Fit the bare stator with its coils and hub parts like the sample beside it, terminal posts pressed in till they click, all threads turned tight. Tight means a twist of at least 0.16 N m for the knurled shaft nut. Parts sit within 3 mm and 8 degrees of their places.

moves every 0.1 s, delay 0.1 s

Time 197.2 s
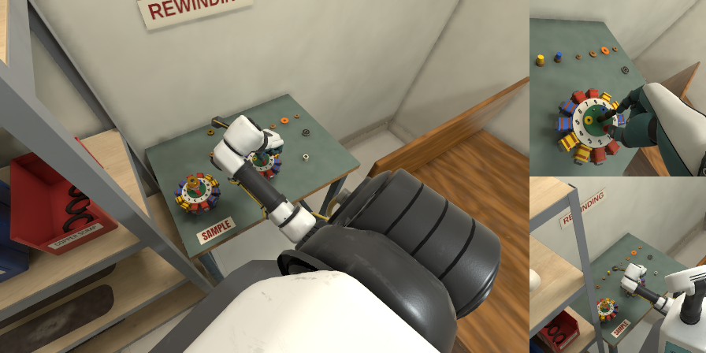C556 R498650370500600500555501583005t515542625i515579625m507544574r490540566l478539559e530630289 E455555

Ri500495500
Ri500495500
Ri500495500
Rt499500500i500495500
Rt499499500i500495500
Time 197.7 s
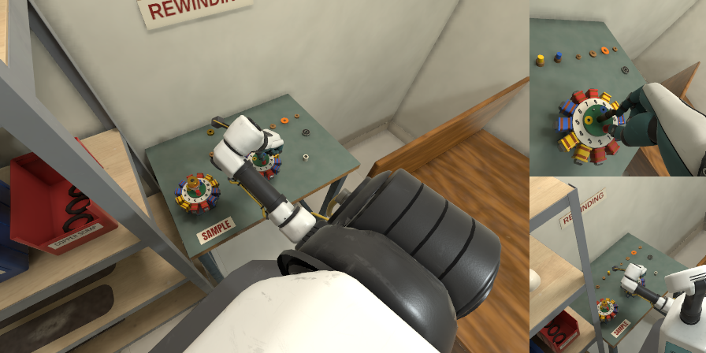C556 R498650370500600500555501583001t515542625i515572625m507544574r490540566l478539559e530630289 E455555

Ri500495500
Rt500499500i500495500
Ri500495500
Ri500495500
Ri500495500
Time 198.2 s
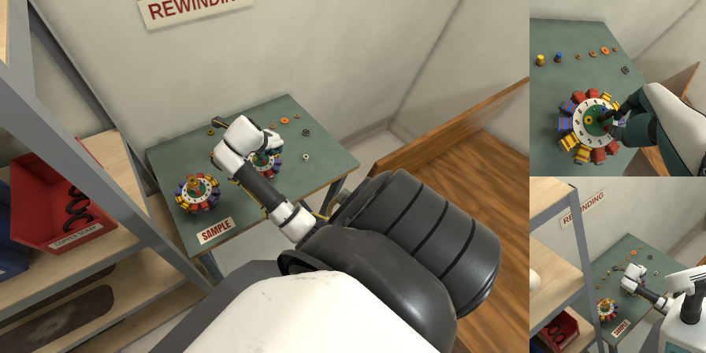C556 R498650370500600500555501583000t515542625i515566625m507544574r490540566l478539559e530630289 E455555

Ri500495500
Ri500495500
Ri501495500
Ri501495500
Ri501495500
